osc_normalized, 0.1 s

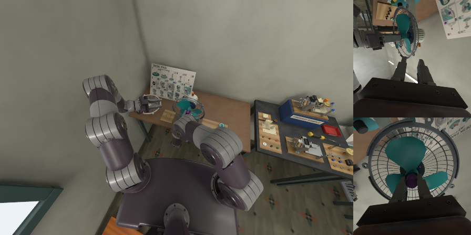R 502 -7 216, 98 -22 2, 20 92 34, 29. L 494 182 307, 40 -89 -21, 89 32 32, 30. Base. Camera 12 11 899, 54 7 -84, 12 -99 0

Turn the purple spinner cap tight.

[0.000, 0.002, 0.001, 0.310, -0.065, -0.004, 1.00, 0.000, 0.000, 0.000, 0.000, 0.000, 0.000, 0.36, 0.000, 0.000, 0.000]
